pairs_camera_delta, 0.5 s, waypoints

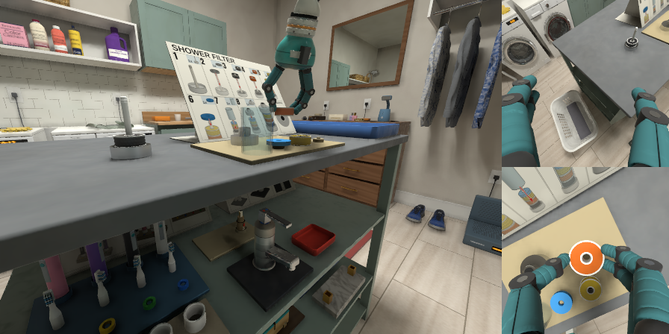R 83 -151 489, -11 81 58, 96 -7 28, 41, tips 0 -29 145, 12 29 146, -12 29 146. L -406 -176 -43, -12 38 92, 98 21 4, 126, tips 0 75 145, 12 -74 147, -12 -74 147. Base. Head -33 15. Camera 954, 0 -97 -26

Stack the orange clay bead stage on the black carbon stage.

R: position x=-151 y=-6 z=-109 rotation rx=-0.2 ry=-11.7 rz=-3.6 grip=-15 thumb thumb_x=+0 thumb_y=+13 thumb_z=-4 index index_x=+0 index_y=-11 index_z=-3 middle middle_x=+0 middle_y=-11 middle_z=-3 | L: position x=+0 y=+0 z=+0 | head pan=+0.1 tilt=+0.0
